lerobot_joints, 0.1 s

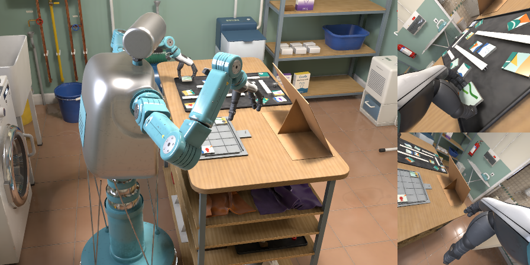R joints -2 91 65 113 110 -99 9, 361 -400 362, 0 0 -100, 92 38 0, 96, tips 15 -12 123, 21 106 124, 4 106 125. L joints 80 88 -85 74 116 -42 -37, 477 605 42, 1 0 -100, -98 17 -1, 50, tips 15 -14 124, 23 -79 126, 7 -79 125. Torso joints 241. Base. Camera -195 -1560 1050, 28 81 -52, 95 -32 2
{"right_j1.pos": -2.3, "right_j2.pos": 91.4, "right_j3.pos": 64.8, "right_j4.pos": 112.8, "right_j5.pos": 109.9, "right_j6.pos": -99.5, "right_j7.pos": 9.2, "right_grip.pos": 100, "right_thumb_x.pos": 15.0, "right_thumb_y.pos": -12.0, "right_thumb_z.pos": 123.1, "right_index_x.pos": 21.2, "right_index_y.pos": 105.6, "right_index_z.pos": 124.2, "right_middle_x.pos": 4.1, "right_middle_y.pos": 106.3, "right_middle_z.pos": 125.3, "left_j1.pos": 79.6, "left_j2.pos": 88.2, "left_j3.pos": -84.7, "left_j4.pos": 73.9, "left_j5.pos": 116.0, "left_j6.pos": -42.2, "left_j7.pos": -37.1, "left_grip.pos": 52, "left_thumb_x.pos": 14.9, "left_thumb_y.pos": -13.6, "left_thumb_z.pos": 124.4, "left_index_x.pos": 23.5, "left_index_y.pos": -78.7, "left_index_z.pos": 125.7, "left_middle_x.pos": 6.5, "left_middle_y.pos": -78.8, "left_middle_z.pos": 125.1, "t1.pos": 241.1, "forward.pos": 0.0, "left.pos": 0.0, "turn_left.pos": 0.0}

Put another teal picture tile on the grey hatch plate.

{"right_j1.pos": -2.3, "right_j2.pos": 91.4, "right_j3.pos": 64.8, "right_j4.pos": 112.8, "right_j5.pos": 109.9, "right_j6.pos": -99.4, "right_j7.pos": 9.2, "right_grip.pos": 100, "right_thumb_x.pos": 15.0, "right_thumb_y.pos": -12.0, "right_thumb_z.pos": 123.1, "right_index_x.pos": 21.2, "right_index_y.pos": 105.6, "right_index_z.pos": 124.3, "right_middle_x.pos": 4.0, "right_middle_y.pos": 106.3, "right_middle_z.pos": 125.3, "left_j1.pos": 79.6, "left_j2.pos": 91.8, "left_j3.pos": -83.4, "left_j4.pos": 88.6, "left_j5.pos": 103.2, "left_j6.pos": -40.4, "left_j7.pos": -20.1, "left_grip.pos": 37, "left_thumb_x.pos": 16.1, "left_thumb_y.pos": -24.2, "left_thumb_z.pos": 123.5, "left_index_x.pos": 22.9, "left_index_y.pos": -73.3, "left_index_z.pos": 125.3, "left_middle_x.pos": 6.5, "left_middle_y.pos": -73.6, "left_middle_z.pos": 124.2, "t1.pos": 241.1, "forward.pos": 0.0, "left.pos": 0.0, "turn_left.pos": 0.0}
